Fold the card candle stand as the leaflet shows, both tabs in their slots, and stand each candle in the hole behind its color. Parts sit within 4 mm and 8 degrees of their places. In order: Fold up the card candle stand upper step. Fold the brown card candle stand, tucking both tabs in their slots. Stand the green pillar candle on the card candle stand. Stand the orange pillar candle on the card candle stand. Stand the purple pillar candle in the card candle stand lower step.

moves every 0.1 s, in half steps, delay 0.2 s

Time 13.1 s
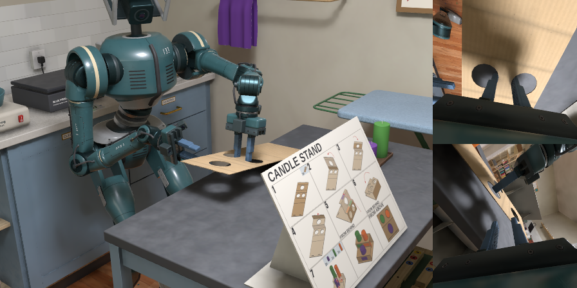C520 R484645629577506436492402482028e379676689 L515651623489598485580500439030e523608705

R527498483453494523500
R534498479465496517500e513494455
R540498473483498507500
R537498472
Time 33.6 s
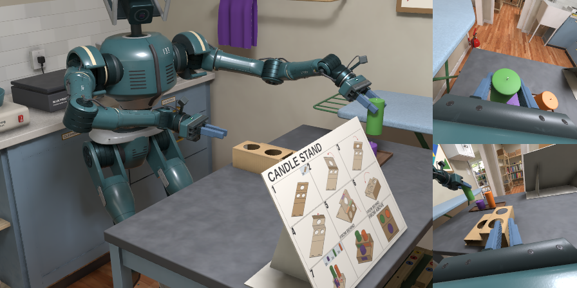C520 R503639649591514461461500408015e400612620 L622626659564553445435500424049e550614752

L366494457500522500500
L366494457500522500500
L364496458500522500500e498506489
L364494458500522500500
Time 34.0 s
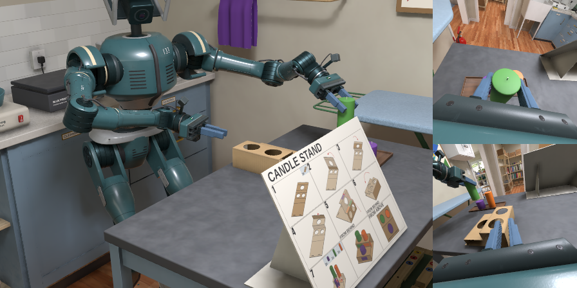C520 R503639649591514461461500408015e400612620 L596623651556553436425500434049e550617755

L363492456500522500500
L363492456500522500500
L370496459500522500500
L387506466500518500500
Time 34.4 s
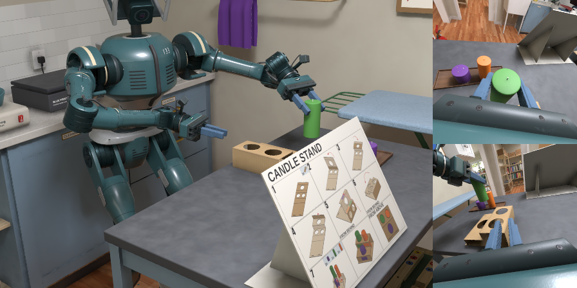C520 R503639649591514461461500408015e400612620 L567622642545553428415500447049e549619751

L411518474500514500500
R500500500 L444530483
L472534490
L491524497
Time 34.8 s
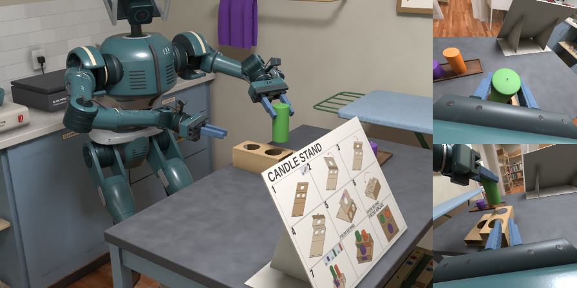C520 R503638649591514461461500408015e400612620 L544623635536553423409500458049e546621743

hold
L500498500
hold
hold
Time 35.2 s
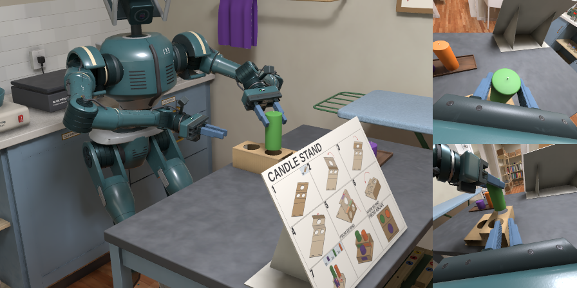C520 R503638649591514461461500408015e400612620 L540627634535553423409500459049e545624742

hold
L501506497
L501512497
L501520497
L499524498
L499538498
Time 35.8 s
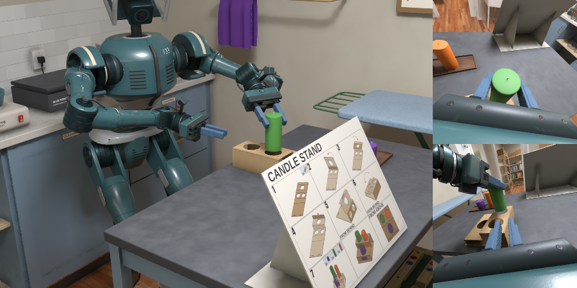C520 R503638649591514461461500408015e400612620 L540629633535553423409500459049e544624742

L500552500
L502562499e496520515
L502562499
L500546500
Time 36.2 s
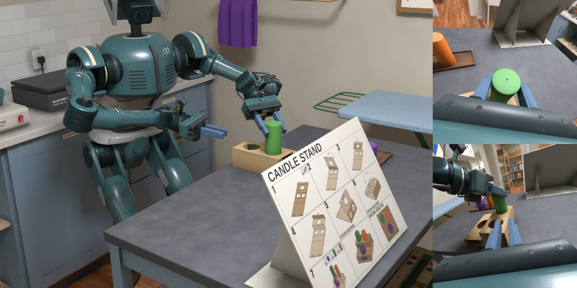C520 R503638649591514461461500408015e400612620 L540636633535553423409500459049e543628744

L499528503
hold
L500502500
hold
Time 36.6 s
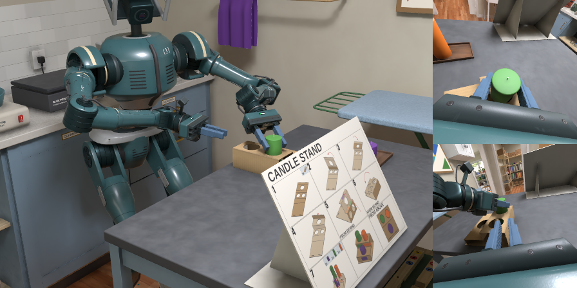C520 R503639649591514461461500408015e400612620 L540646633535553423409500459049e542632746

hold
L500500500500500500513
hold
hold
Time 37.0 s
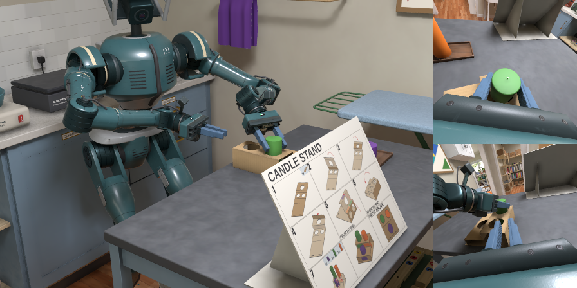C520 R503639649591514461461500408015e400612620 L540647633535553423409500459049e542632746

hold
L499498503
L495480513
L491460523500500500510
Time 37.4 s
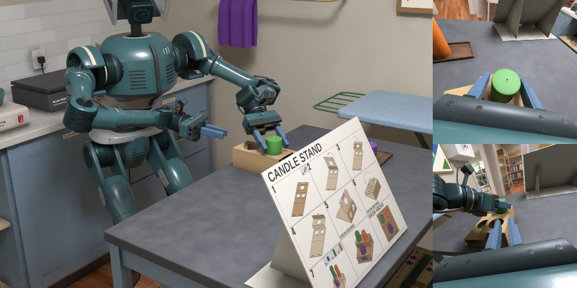C520 R503638649591514461461500408015e400612620 L540647633535553423409500459062e542632746

L497446531
L515444533500498500500
L564464526500492500500
L611490513500486500500
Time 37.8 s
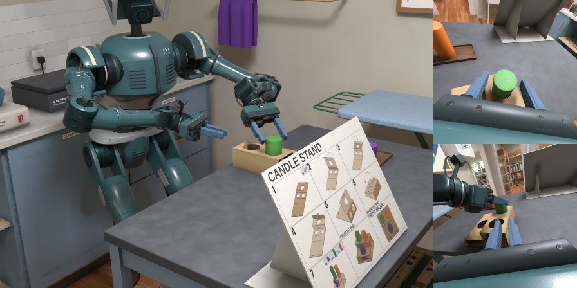C520 R503638649591514461461500408015e400612620 L539640637535553423409500459071e544629748

L640504506500484500500
L645506507500484500500
L644506508500484500500e507482507
L641506507500486500500e506480498
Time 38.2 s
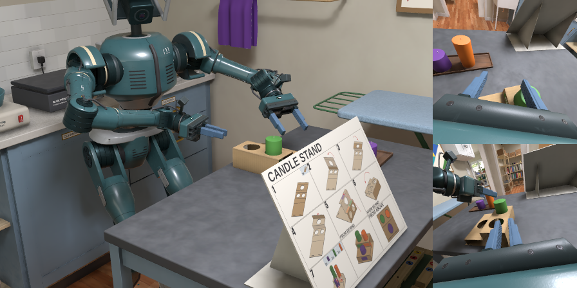C520 R503639649591514461461500408015e400612620 L559636640541553426412500452072e547625753

L623504505500488500500e504482488
L595504505500490500500
L553502503499494498500
L520502501
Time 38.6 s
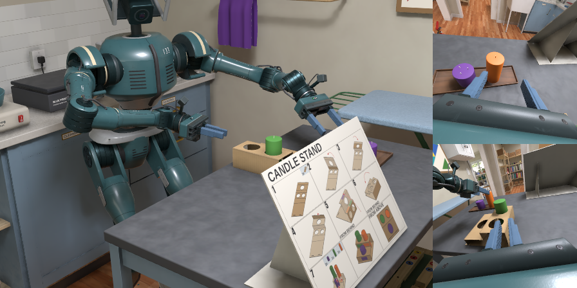C520 R503638649591514461461500408015e400612620 L587637642548554431418500443072e548622753

hold
hold
hold
L506508488
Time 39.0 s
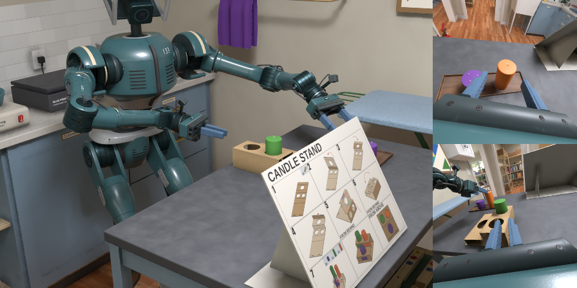C520 R503638649591514461461500408015e400612620 L594637642550553432419500441072e548621751

L516516477
L523522467
L528524464
L527526462
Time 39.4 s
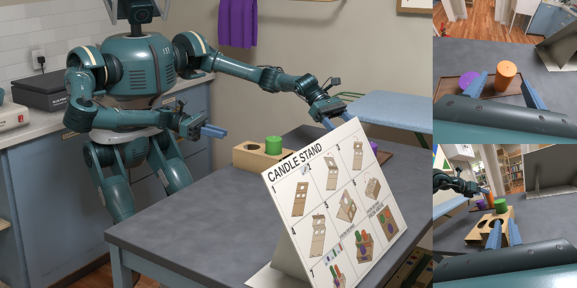C520 R503638649591514461461500408015e400612620 L597640639550553432419500441072e547621749

L524528464
L520522472
L517516479
L509508489
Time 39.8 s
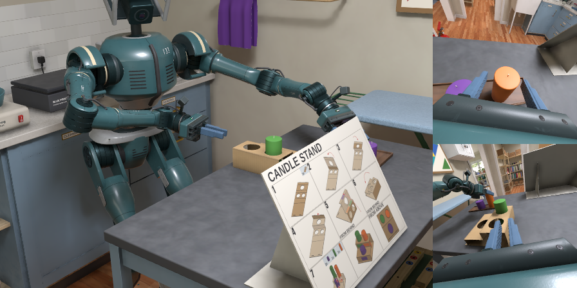C520 R503638649591514461461500408015e400612620 L602645632550553432419500441072e544621739

hold
hold
L500500500500500500466
hold
L500500500
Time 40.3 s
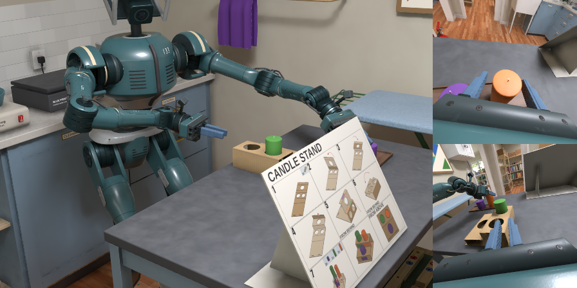C520 R503638649591514461461500408015e400612620 L604647630550553432419501441072e542621734

hold
hold
hold
hold
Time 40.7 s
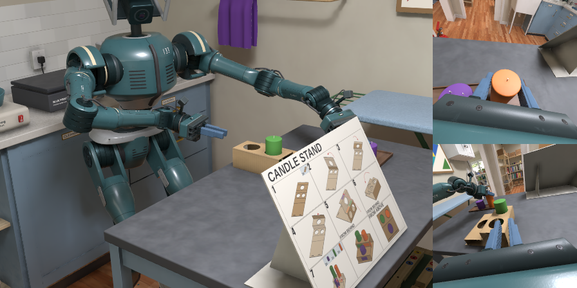C520 R503638649591514461461500408015e400612620 L604647630550553432419501441050e542621734

hold
hold
hold
L501500502
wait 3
L500472500
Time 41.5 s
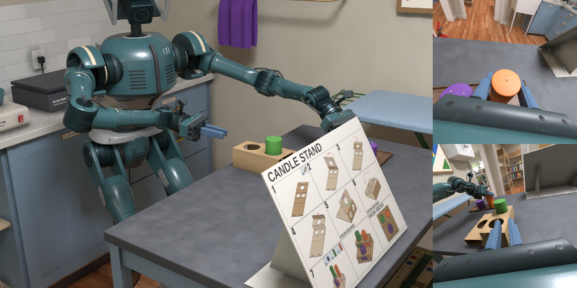C520 R503638649591514461461500408015e400612620 L604647630550553432419500441050e543621734

L500440500
L500404500498500501500
L495394503
L481398504
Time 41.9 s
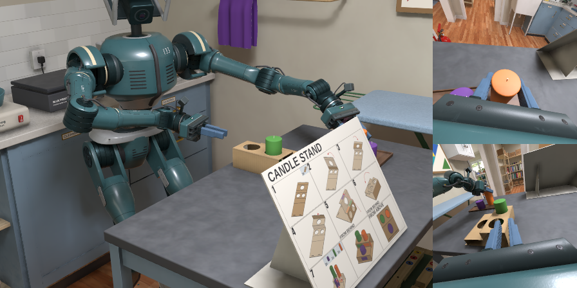C520 R503638649591514461461500408015e400612620 L604639630550553432419501441050e543618735

L458412507500504500500
L423444514500506500500
L391470524500510500500
L370490526500512500500
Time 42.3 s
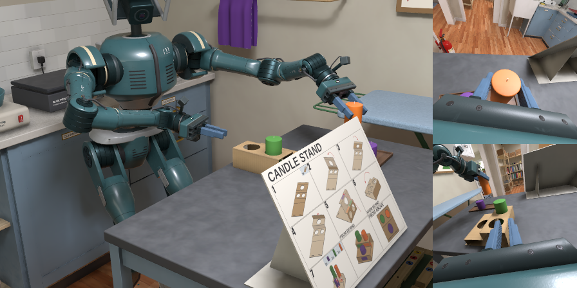C520 R503639649591514461461500408015e400612620 L598619631549553431418500442050e545611736

L363492526500512500500
L362492525500512500500
L363494526500512500500
L360494526500512500500e502502511
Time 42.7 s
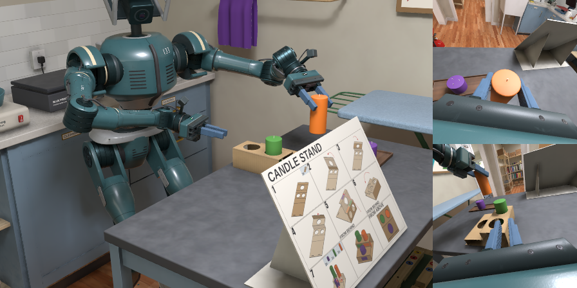C520 R503638649591514461461500408015e400612620 L571616636544553427414500449050e548614745

L363496526500512500500
L366498524500512500500
L378508523501510502500
L409532516501508502500
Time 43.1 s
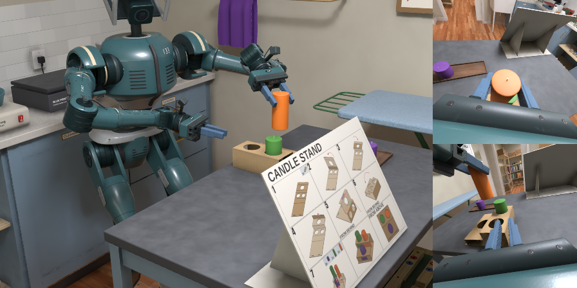C520 R503638649591514461461500408015e400612620 L543614642538552424410500456050e549615748

L441556509
L471566503500502500500
L484558501
L494534502
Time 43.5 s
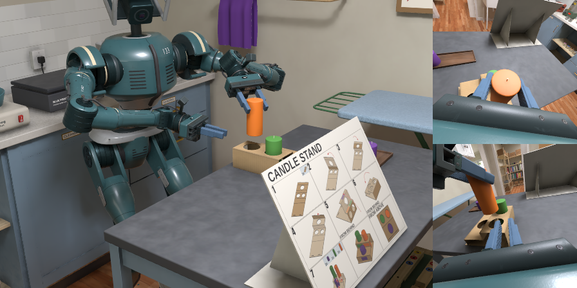C520 R503638649591514461461500408015e400612620 L526622645534553422408500460050e547619746

L497512502
hold
hold
hold
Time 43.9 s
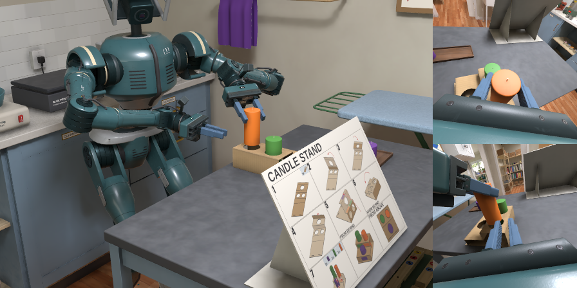C520 R503638649591514461461500408015e400612620 L525628645534553422408500460050e546623747

L499506498
L499512496
L498518497
L499524498
L500538500
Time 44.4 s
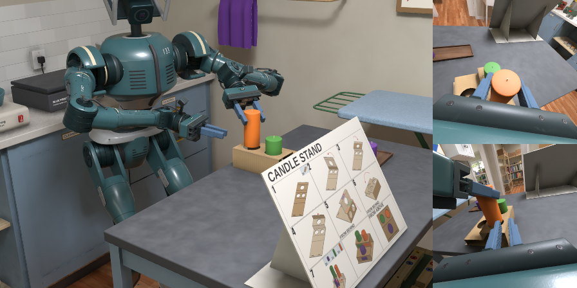C520 R503638649591514461461500408015e400612620 L525630645534553422408500460050e546624747

L502552499
L500560500
L500560500
L501544502e496512512
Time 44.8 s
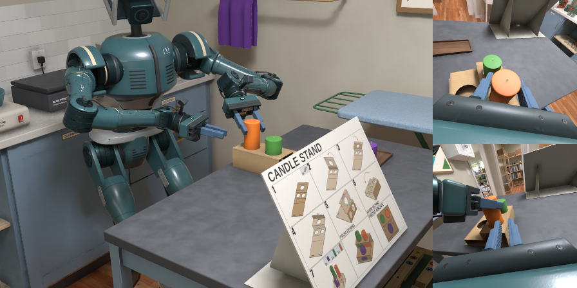C520 R503638649591514461461500408015e400612620 L525639645534553422408500460050e545628749

L501524502
L500508500
hold
hold
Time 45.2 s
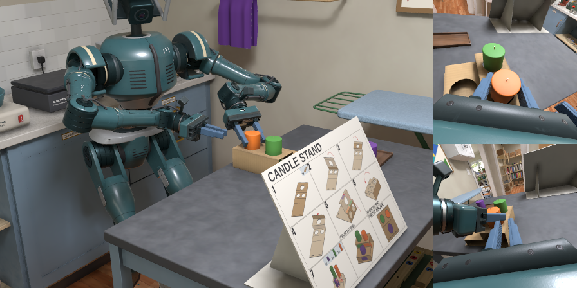C520 R503638649591514461461500408015e400612620 L525647645534553422408500460050e544631751

L500502500500500500512
hold
hold
hold
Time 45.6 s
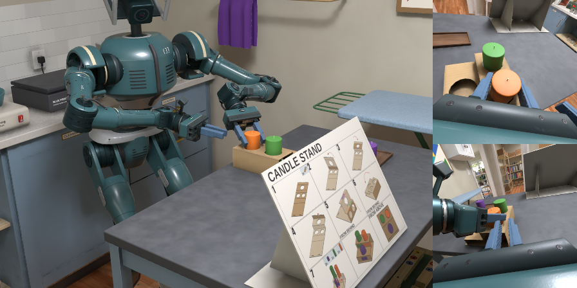C520 R503638649591514461461500408015e400612620 L525647645534553422408500460055e544631751

L496488505
L492470517
L495452528500500500518
L502442535500498500500
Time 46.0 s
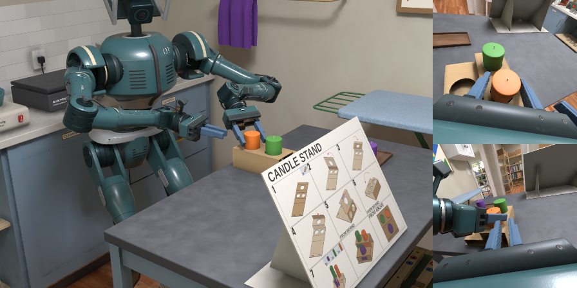C520 R503639649591514461461500408015e400612620 L524645646534553422408500460062e544631751

L537450533500494500500
L586472523500486500500
L628492516500482500500
L643500513500480500500e512476550
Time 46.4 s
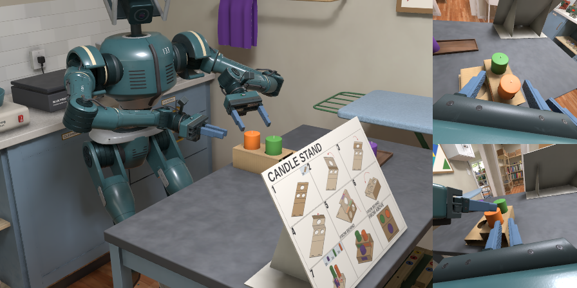C520 R503638649591514461461500408015e400612620 L529635652536553423409500458080e547626755

L643504513500480500500e510478542
L640508513500480500500e506484530
L640518513500480500500
L640526513500482500500
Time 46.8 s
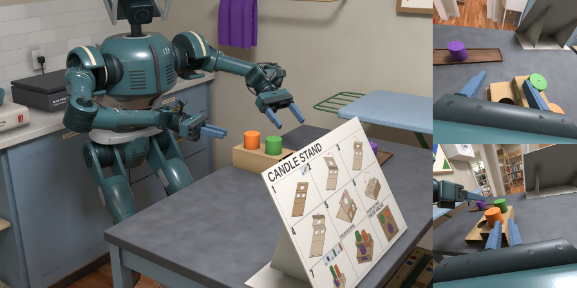C520 R503638649591514461461500408015e400612620 L558635655547553429416500445080e549622765

L638534514500482500500
L637536512500480500500
L624536511500482500500
L604530511500484500500
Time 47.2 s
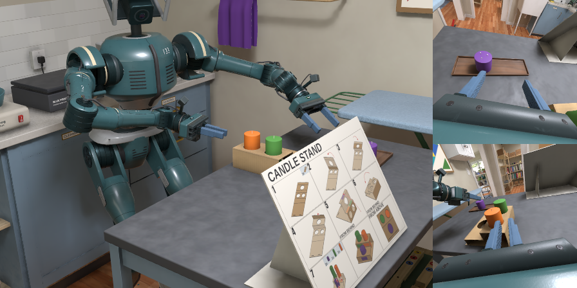C520 R503638649591514461461500408015e400612620 L587641658555553436424500435080e549621767

L569520506499490498500
L530508501
L506502498
hold
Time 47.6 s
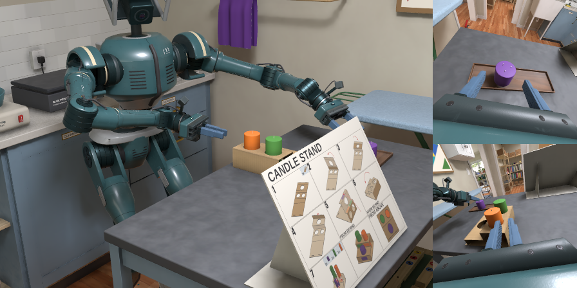C520 R503638649591514461461500408015e400612620 L606647660561553442431500428080e549622763

hold
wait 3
L499500498
hold
L499500498
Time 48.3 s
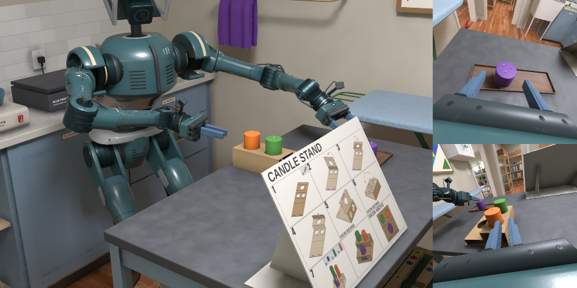C520 R503638649591514461461500408015e400612620 L606647659562553442431500428080e549622763

hold
hold
L511512488
L522526472e497502463
L533534463
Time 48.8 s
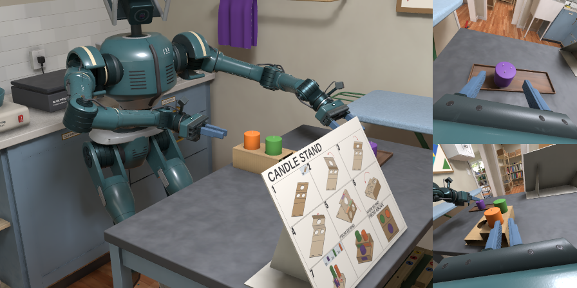C520 R503638649591514461461500408015e400612620 L606647659562553441431500428080e549623762

L537534462
L533528467
L526524475
L515512487
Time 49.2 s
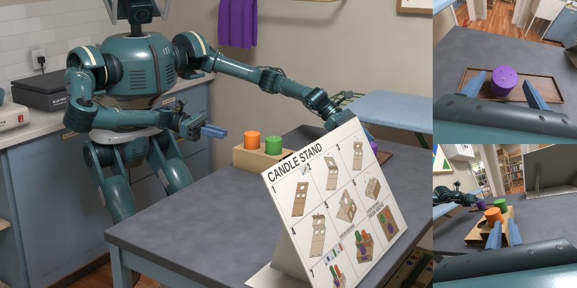C520 R503638649591514461461500408015e400612620 L613654652562553442431500428080e547623753

L507504495
hold
L500500500500500500466
hold
hold
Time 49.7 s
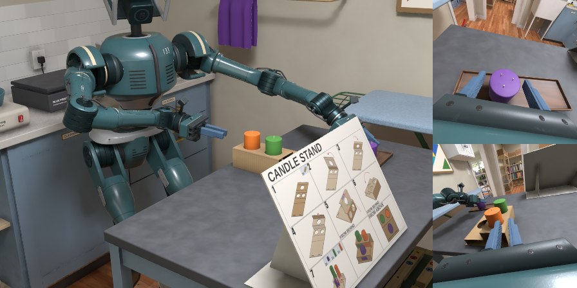C520 R503638649591514461461500408015e400612620 L616656649562553442431500428080e546624747

hold
hold
hold
hold
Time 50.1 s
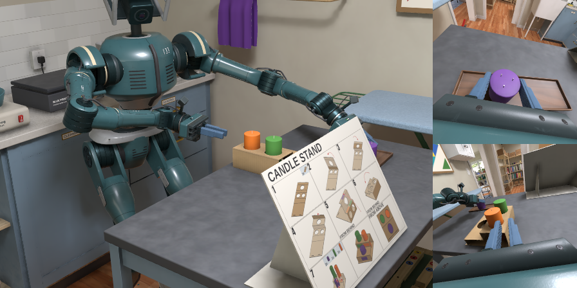C520 R503638649591514461461500408015e400612620 L616656649562553441431500428058e546624747

hold
L498470501
L491442501501502502500
L460428501500518500500
L422440503500538500500
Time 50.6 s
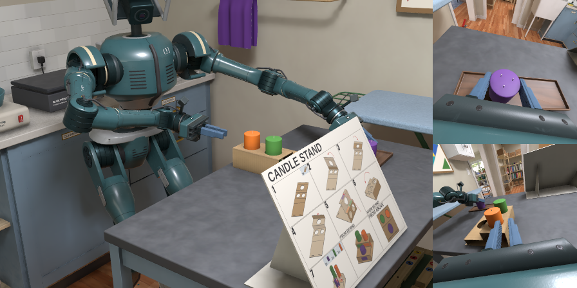C520 R503639649591514461461500408015e400612620 L616652649562553442431500428057e546623747

L384462507500556500500
L355480508500570500500
L339490509500578500500
L337490513500580500500
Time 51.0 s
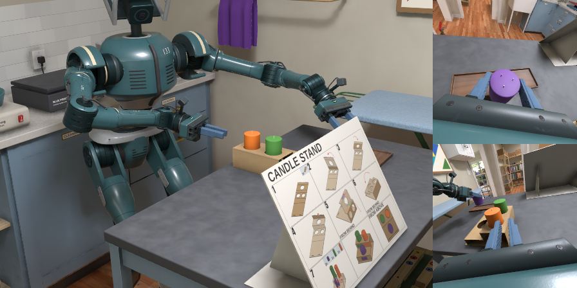C520 R503638649591514461461500408015e400612620 L597642650542553427413500451057e549619759

L336490516500580500500
L337492517500578500500
L356500517500568500500
L381512514498554501500
